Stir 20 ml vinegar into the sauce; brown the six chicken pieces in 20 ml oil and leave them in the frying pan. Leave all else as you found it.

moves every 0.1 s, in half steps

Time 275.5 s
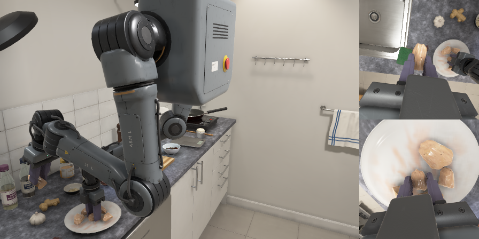C516 R419676497500600500418500557032e497582516 L392610452466593517545500589022e484587399

hold
R500500500500500500497
hold
R500500500500500500497 L500500500500500500497
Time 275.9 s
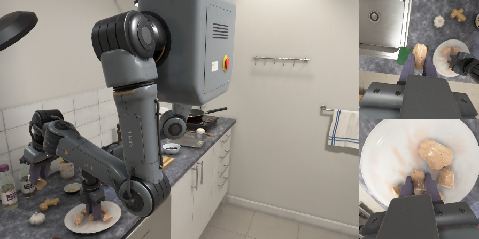C516 R419676497500600500418500557027e497582516 L392610452466593517545500589022e484587399

L500500500500500500496
R500500500500500500497 L500500500500500500509
hold
L500500500500500500497
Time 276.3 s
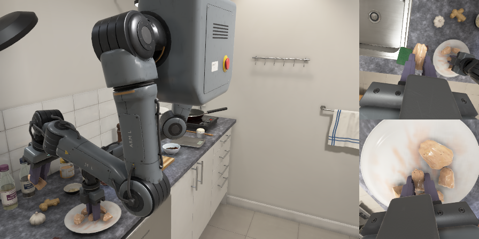C516 R419676497500600500418500557023e497582516 L392610452466593517545500589019e484587399

hold
hold
hold
hold
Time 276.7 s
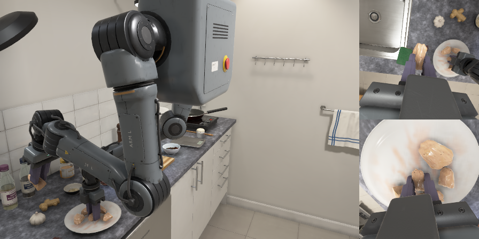C516 R419676497500600500418500557023e497582516 L392610452466593517545500589018e484587399

hold
R500478500
R500452500500502500500
R500432504499508502500
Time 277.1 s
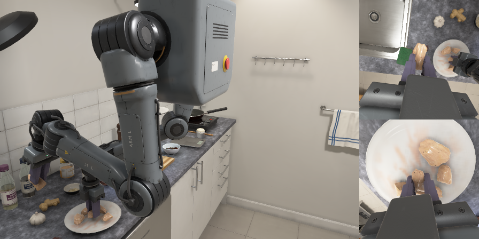C516 R419671497500600500418500557022e500583517 L392610452466593517545500589018e484587399

R500420509501520503500
R502410517502540504500
R503402523502558504500
R503400527502568505500
